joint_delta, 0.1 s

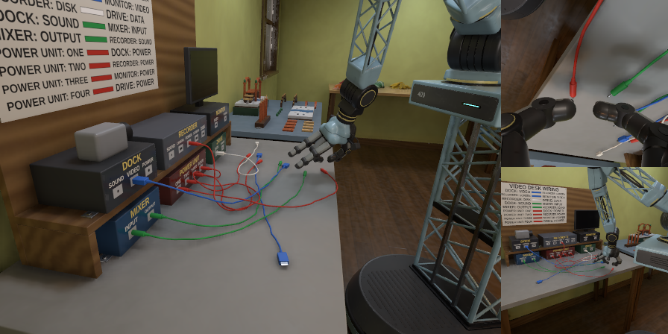R joints -31 52 -35 145 -14 -18 10, 449 -119 56, 15 -36 -92, 97 24 6, 20, tips 0 -23 158, 30 125 157, 0 21 160, -30 125 157. Torso joints 583. Camera 847 884 421, -12 -93 -35, -99 12 2

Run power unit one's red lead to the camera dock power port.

R511546510507524434511500t500500500i500500500m500500500r500500500
